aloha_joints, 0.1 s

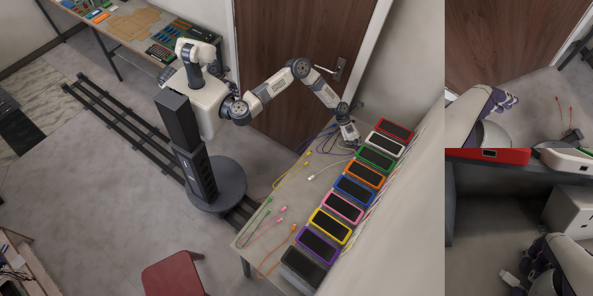R joints 104 16 136 80 -9 18 -58, 453 -694 780, 29 -24 -93, -64 -77 0, 14, tips 17 26 107, 17 67 108, 6 43 73, -10 39 63, -22 40 57. L joints 14 27 -26 126 51 -96 53, 364 64 785, -50 -44 -74, -86 21 46, 96, tips 15 12 123, 21 -106 124, 4 -106 125, -13 -107 122, -28 -104 102. Torso joints 609. Base. Camera -589 -728 2104, 39 39 -84, 59 -80 -10
[0.243, 0.464, -0.461, 2.203, 0.895, -1.683, 0.931, 1.00, 0.015, 0.012, 0.123, 0.021, -0.106, 0.124, 0.004, -0.106, 0.125, -0.013, -0.107, 0.122, -0.028, -0.104, 0.102, 1.810, 0.276, 2.380, 1.400, -0.157, 0.315, -1.015, 0.14, 0.017, 0.026, 0.107, 0.017, 0.067, 0.108, 0.006, 0.043, 0.073, -0.010, 0.039, 0.063, -0.022, 0.040, 0.057, 0.609, 0.000, 0.000, 0.000]

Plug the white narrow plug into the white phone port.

[0.243, 0.464, -0.461, 2.204, 0.895, -1.683, 0.931, 1.00, 0.015, 0.012, 0.123, 0.021, -0.106, 0.124, 0.004, -0.106, 0.125, -0.013, -0.107, 0.122, -0.028, -0.104, 0.102, 1.811, 0.276, 2.380, 1.400, -0.157, 0.315, -1.015, 0.14, 0.017, 0.027, 0.106, 0.017, 0.066, 0.108, 0.006, 0.044, 0.074, -0.010, 0.040, 0.065, -0.021, 0.039, 0.059, 0.609, 0.000, 0.000, 0.000]
